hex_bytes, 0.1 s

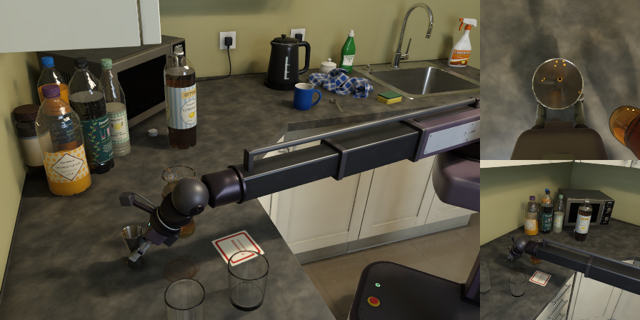R -207 612 660, -63 78 3, 5 0 100, 22. Camera 648, 2 50 87, 100 -3 0

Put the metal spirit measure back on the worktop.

7FC7FF8028008008003FA
